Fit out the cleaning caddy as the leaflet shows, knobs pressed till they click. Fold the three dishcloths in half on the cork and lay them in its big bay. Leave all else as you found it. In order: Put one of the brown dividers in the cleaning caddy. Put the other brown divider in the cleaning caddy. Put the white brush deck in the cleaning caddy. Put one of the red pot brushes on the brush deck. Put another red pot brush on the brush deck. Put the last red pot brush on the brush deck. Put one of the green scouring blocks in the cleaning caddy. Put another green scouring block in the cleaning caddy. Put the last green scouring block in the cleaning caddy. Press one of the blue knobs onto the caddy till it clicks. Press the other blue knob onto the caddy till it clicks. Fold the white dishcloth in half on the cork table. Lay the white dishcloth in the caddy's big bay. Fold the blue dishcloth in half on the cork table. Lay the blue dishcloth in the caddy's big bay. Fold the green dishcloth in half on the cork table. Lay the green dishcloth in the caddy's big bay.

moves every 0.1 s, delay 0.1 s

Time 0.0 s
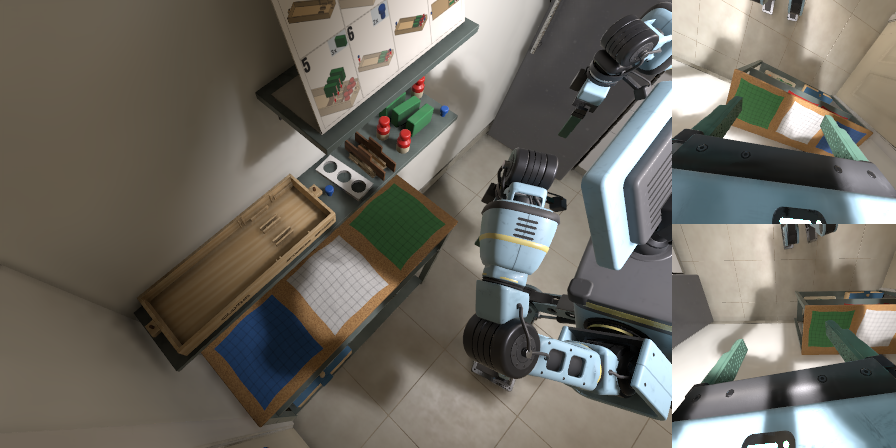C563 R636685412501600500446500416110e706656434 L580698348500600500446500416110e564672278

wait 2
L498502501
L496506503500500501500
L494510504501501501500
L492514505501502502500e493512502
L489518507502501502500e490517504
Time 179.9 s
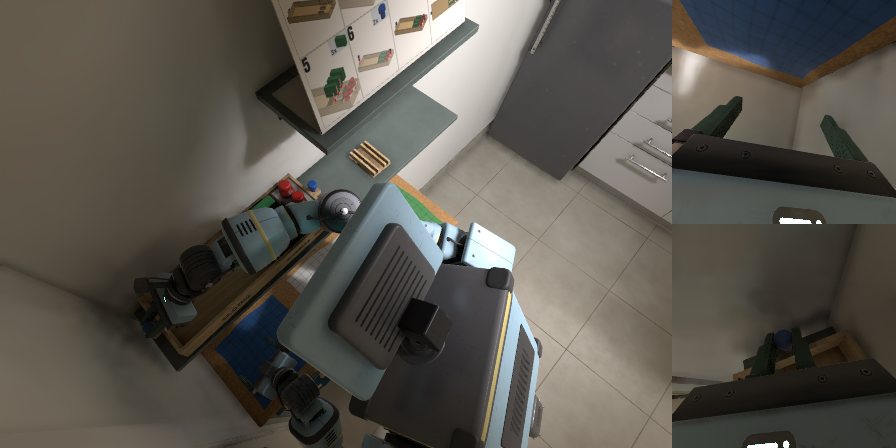C563 R386709291431556454444500583023e492684350 L430781286431557545446500416110e497797207

R499504496500500500500
R499503498500501500500
R500502499
R500503500500501499500
R500504501
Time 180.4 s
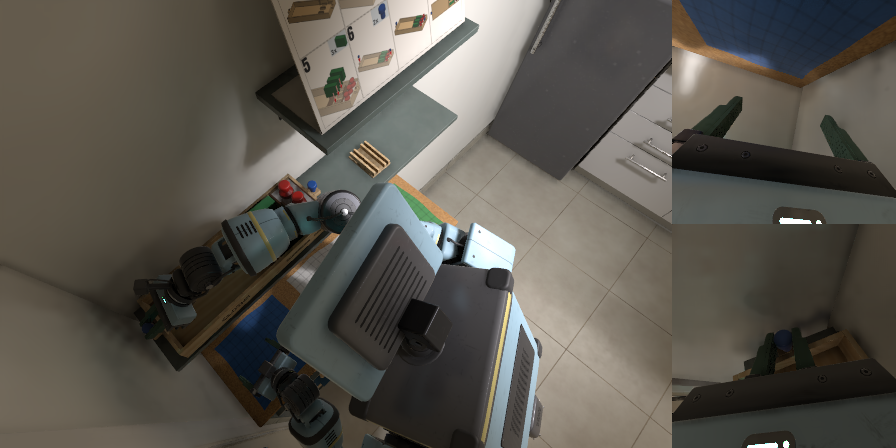C563 R386709291431556455445500584023e492683350 L430781285431557545446500416110e497797207

hold
R500504501
hold
R499505501
R498505500
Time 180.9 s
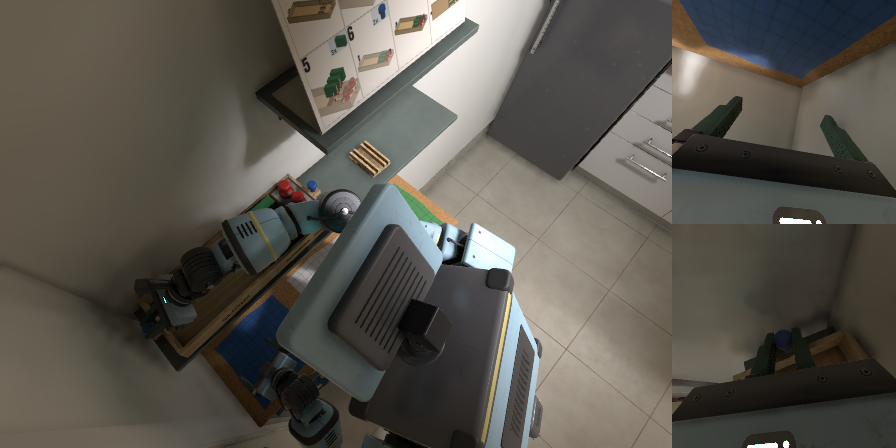C563 R386709291430556455446500584023e493683351 L430781285431557545446500416110e497797207

R497504501
R499505501
hold
hold
hold
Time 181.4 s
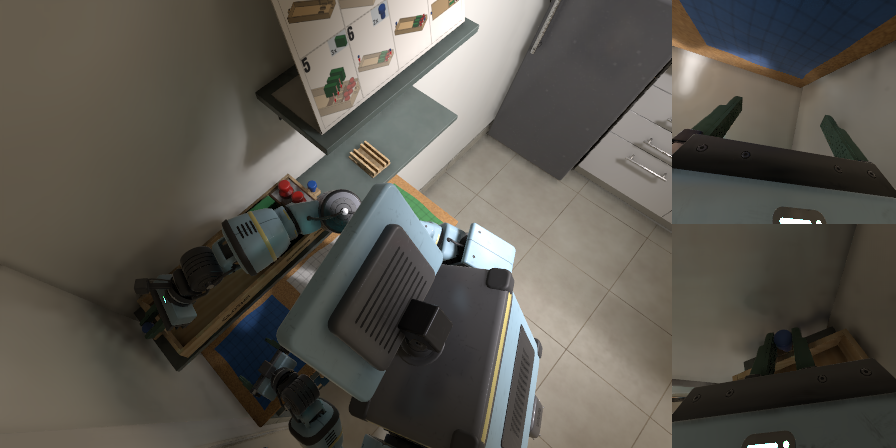C563 R386709291430556455446500584023e492684351 L430781285431557545446500416110e497797207

R499504502
R497504505
R497505506
R497505507
R497505508
R497505509
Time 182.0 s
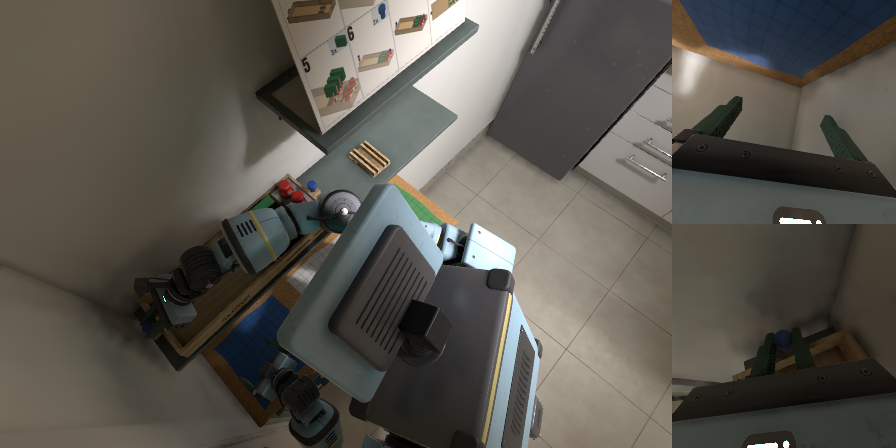C563 R386709291431556454445501584023e492684351 L431780285431557545446500416110e497797207

R497505510
hold
R499505509
R499503507502500499500
R500502505502499499500
